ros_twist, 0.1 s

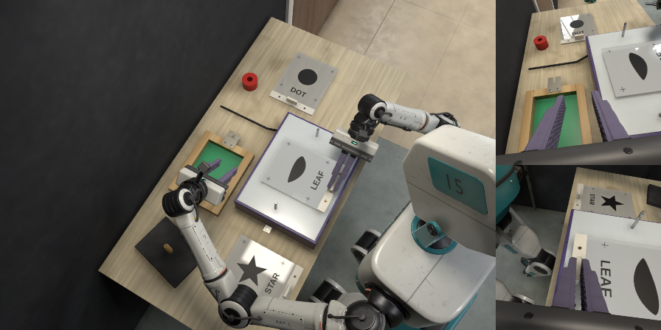R 339 -53 110, -16 71 -69, 97 23 0, 8. L 595 142 185, 16 -71 -68, -97 -22 0, 44. Base. Camera 173 429 1377, 29 -26 -92, -73 -68 -4

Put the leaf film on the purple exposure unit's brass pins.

right_twist: {linear: {x: 0.000, y: 0.000, z: -0.028}, angular: {x: 0.00, y: 0.00, z: 0.00}}
right_gripper: {position: 0.000}
left_twist: {linear: {x: 0.000, y: 0.000, z: 0.000}, angular: {x: 0.00, y: 0.00, z: 0.00}}
left_gripper: {position: 0.044}
cmd_vel: {linear: {x: 0.000, y: 0.000}, angular: {z: 0.00}}
